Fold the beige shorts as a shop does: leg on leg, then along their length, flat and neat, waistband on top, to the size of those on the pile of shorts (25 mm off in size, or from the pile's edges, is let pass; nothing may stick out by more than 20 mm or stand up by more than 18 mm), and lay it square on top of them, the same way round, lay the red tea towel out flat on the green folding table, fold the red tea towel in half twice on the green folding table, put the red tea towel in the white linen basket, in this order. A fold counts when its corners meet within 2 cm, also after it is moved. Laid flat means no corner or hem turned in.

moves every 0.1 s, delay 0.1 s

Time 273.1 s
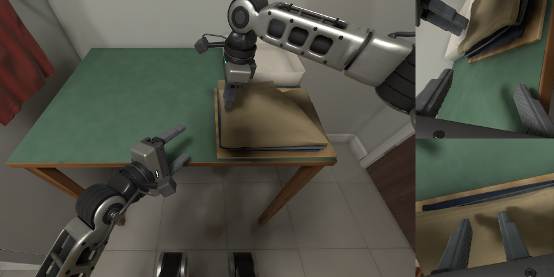C552 R512587352490600500498500600030e573537307 L484592321555526579505594466075e425596214 E500553

R500501527505500502500e491496503
R500502531507499502494e489496504
R500502532508499502500e491498502
R500503531509500503494
R499504529510500503500
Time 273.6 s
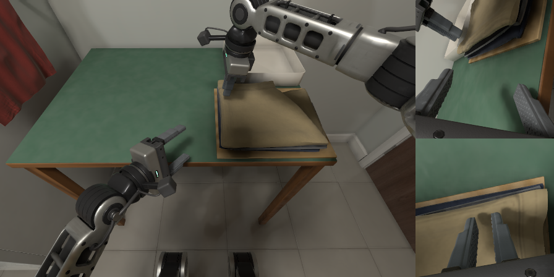C552 R512587366487599510497489599018e569536308 L484592321555526579505594466075e425595214 E500553

R499505526510500503496
R499506520509499503500
R499507515509499503497
R500508510508500503500
R500509506507500502500
